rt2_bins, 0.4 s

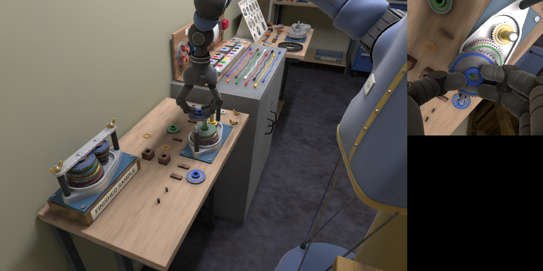R 639 -102 150, 2 0 -100, -94 -34 -2, 16, tips 0 -24 159, 15 17 160, -15 14 160. Base. Camera 468 725 656, 15 -80 -58, -98 -19 0

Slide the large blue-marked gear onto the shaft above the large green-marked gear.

0 116 124 121 128 128 124 252 128 128 128 128 128 128 128 128 128 128 128 128
